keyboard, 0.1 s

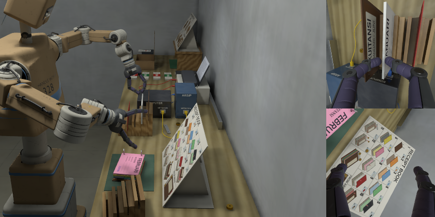R -80 626 1333, 70 50 50, 25 -84 49, 126, tips 0 -74 146, 0 74 147. L -102 645 1836, 39 91 -14, -92 39 -8, 5, tips 0 16 143, 0 -6 143. Base. Camera 859, 1 37 93, 100 -2 0

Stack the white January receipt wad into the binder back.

L> d1 w2 x3 thumb 0 12 6 index 0 -21 9
